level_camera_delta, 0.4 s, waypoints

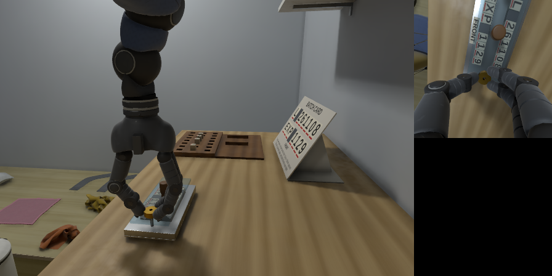R -113 260 447, 0 100 1, 100 0 3, 15, tips 0 -20 176, 15 17 178, -15 19 177. Base. Camera 1122, 0 27 96, 100 1 0

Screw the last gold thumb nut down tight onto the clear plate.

R500500500500504500485t500504498i500498499m500497499 B500500500
